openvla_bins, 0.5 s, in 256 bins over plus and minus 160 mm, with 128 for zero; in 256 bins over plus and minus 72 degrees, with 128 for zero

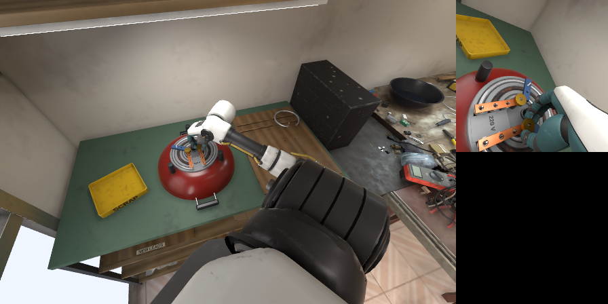R -116 -23 776, 1 62 78, -89 -35 29, 16, tips 16 32 124, 23 63 125, 7 64 125, -10 41 57, -22 41 51. Base. Head -51 51. Camera 732, 0 -63 -78

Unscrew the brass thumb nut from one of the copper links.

128 128 128 128 73 58 5 128 127 129 128 128 128 127 127 127 127 129 127 128 128 128 128 128 128 128 128
